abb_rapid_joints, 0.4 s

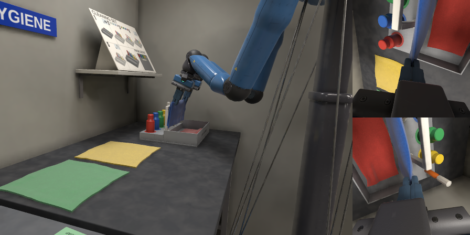R joints 12 4 121 5 -105 -101, 499 -288 198, 36 1 -93, 93 1 36, 4. L joints -44 21 97 -15 -103 -51, 496 -102 197, 36 1 -93, -93 0 -36, 4. Torso joints 747. Base. Camera 149 981 312, 29 -94 -17, -95 -31 4
T_ROB_R: MoveAbsJ [12.2,4.5,120.9,4.8,-104.7,-100.6], vmax, fine, tool0;
T_ROB_R: g_MoveTo 4.2;
T_ROB_L: MoveAbsJ [-43.7,21.2,97.5,-15.2,-102.7,-51.5], vmax, fine, tool0;
T_ROB_L: g_MoveTo 4.1;
Set_torso [746.9];
Set_base [0.0,0.0,0.0];

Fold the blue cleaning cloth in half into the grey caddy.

T_ROB_R: MoveAbsJ [15.6,6.2,117.5,5.6,-104.2,-103.8], vmax, fine, tool0;
T_ROB_R: g_MoveTo 0.0;
T_ROB_L: MoveAbsJ [-45.1,24.3,91.1,-14.9,-100.6,-49.2], vmax, fine, tool0;
T_ROB_L: g_MoveTo 0.0;
Set_base [0.0,0.2,0.0];
